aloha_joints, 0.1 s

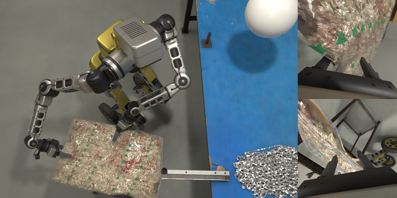R joints 118 147 -122 75 -64 80 -164, 74 -559 565, 58 41 -70, -80 14 -58, 62. L joints 61 -18 -113 86 -148 40 -45, 214 -296 575, 7 -70 -71, 5 -71 70, 81. Torso joints 187. Camera 628 -451 2103, -28 26 -92, 71 71 -1
[1.068, -0.312, -1.965, 1.500, -2.586, 0.698, -0.789, 0.74, 2.060, 2.566, -2.131, 1.312, -1.119, 1.404, -2.862, 0.56, 0.187]

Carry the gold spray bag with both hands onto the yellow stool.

[1.069, -0.312, -1.965, 1.499, -2.583, 0.697, -0.790, 1.00, 2.059, 2.565, -2.131, 1.317, -1.117, 1.402, -2.850, 0.79, 0.187]
